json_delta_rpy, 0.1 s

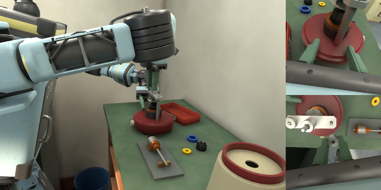R 451 -17 200, 1 0 -100, 28 -96 0, 22. L 488 106 66, -8 -89 -45, -100 9 0, 60. Base. Camera 221 -727 399, 25 92 -30, 97 -25 3

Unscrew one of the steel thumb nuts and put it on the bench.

{"right": {"position": {"x": -14.3, "y": -4.1, "z": -12.4}, "rotation": {"roll": 0.0, "pitch": 0.1, "yaw": -9.9}, "grip": 0.00}}
